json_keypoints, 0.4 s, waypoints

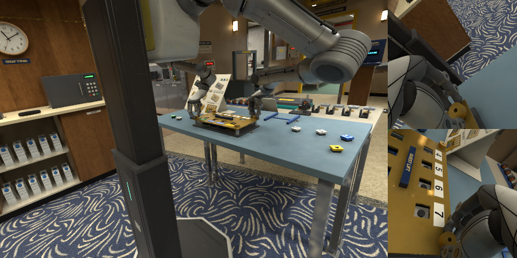R 500 -118 914, -1 -1 -100, 42 91 -1, 15, tips 16 34 134, 25 66 135, 7 64 135, -12 47 60. L 339 172 916, 1 0 -100, 100 -2 1, 20, tips 15 -32 134, 27 -69 135, 6 -68 135, -11 -47 60. Base. Camera -352 -622 1196, 61 72 -33, 74 -66 -9
{"right": {"points": [501.9, -117.5, 1033.6, 492.9, -134.4, 913.8, 507.9, -102.4, 913.4], "thumb": [15.8, 33.7, 133.8], "index": [25.5, 66.3, 135.5], "middle": [6.6, 64.3, 134.5], "ring": [-11.6, 46.9, 60.1]}, "left": {"points": [338.4, 172.3, 1035.9, 359.2, 171.7, 916.0, 318.9, 172.4, 915.8], "thumb": [15.5, -31.8, 133.8], "index": [27.0, -68.6, 135.0], "middle": [5.7, -67.9, 134.7], "ring": [-10.6, -46.6, 60.4]}, "base": [0.0, 0.0, 0.000]}

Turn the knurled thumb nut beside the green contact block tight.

{"right": {"points": [499.8, -115.7, 1033.9, 490.1, -117.1, 913.8, 510.0, -114.4, 913.9], "thumb": [17.9, 63.3, 121.6], "index": [22.9, 49.8, 129.5], "middle": [6.3, 52.7, 128.9], "ring": [-11.6, 47.0, 60.1]}, "left": {"points": [338.0, 173.9, 1035.5, 357.3, 192.5, 915.7, 321.2, 155.4, 915.3], "thumb": [14.5, -26.8, 133.8], "index": [25.6, -74.8, 135.0], "middle": [6.7, -73.8, 134.7], "ring": [-10.6, -43.0, 68.5]}, "base": [0.0, -0.1, 0.000]}
